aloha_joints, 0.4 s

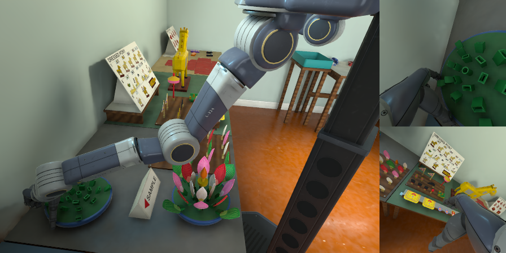R joints 0 105 98 110 -74 -103 -133, 362 -399 329, 0 0 -100, 91 42 0, 96, tips 15 -12 123, 21 106 124, 4 106 125, -13 107 122, -28 104 102. L joints 56 40 7 35 32 -50 -86, 444 645 19, 2 26 -97, -100 6 -1, 96, tips 12 12 123, 20 -103 125, 6 -106 125, -10 -40 66, -22 -39 60. Torso joints 634. Base. Camera -132 666 604, 57 -63 -53, -72 -69 5
[0.983, 0.694, 0.115, 0.613, 0.558, -0.877, -1.508, 1.00, 0.012, 0.012, 0.123, 0.020, -0.103, 0.125, 0.006, -0.106, 0.125, -0.010, -0.040, 0.066, -0.022, -0.039, 0.060, -0.003, 1.832, 1.718, 1.924, -1.296, -1.792, -2.316, 1.00, 0.015, -0.012, 0.123, 0.021, 0.106, 0.124, 0.004, 0.106, 0.125, -0.013, 0.107, 0.122, -0.028, 0.104, 0.102, 0.634, 0.000, 0.000, 0.000]

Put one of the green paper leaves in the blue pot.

[0.957, 0.602, 0.124, 0.763, 0.517, -0.971, -1.321, 1.00, 0.018, 0.012, 0.123, 0.024, -0.108, 0.123, 0.006, -0.106, 0.125, -0.010, -0.041, 0.066, -0.021, -0.039, 0.060, 0.006, 1.830, 1.721, 1.917, -1.295, -1.795, -2.318, 1.00, 0.015, -0.012, 0.123, 0.021, 0.106, 0.124, 0.004, 0.106, 0.125, -0.013, 0.107, 0.122, -0.028, 0.104, 0.102, 0.634, 0.000, 0.000, 0.000]
